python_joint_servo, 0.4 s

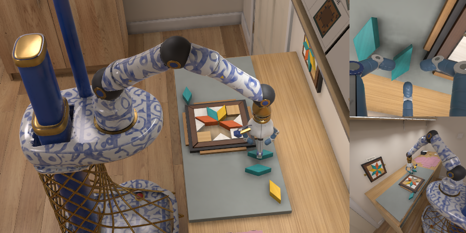R joints 31 47 22 89 -21 49 -82, 559 -142 852, -1 1 -100, 16 99 0, 47, tips 0 -32 133, 27 16 132, -27 16 133. Torso joints 529. Base. Camera 283 -1316 2230, 0 70 -71, 100 -6 -7
arm.servo_j([0.536, 0.818, 0.379, 1.557, -0.364, 0.847, -1.427])
arm.gripper.move(0.047)
arm.move_thumb(0.000, -0.032, 0.133)
arm.move_index(0.027, 0.016, 0.132)
arm.move_middle(-0.027, 0.016, 0.133)
torso.move(0.529)
base.move(0.000, 0.000, 0.000)

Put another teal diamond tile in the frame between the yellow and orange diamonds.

arm.servo_j([0.546, 0.838, 0.378, 1.532, -0.371, 0.841, -1.448])
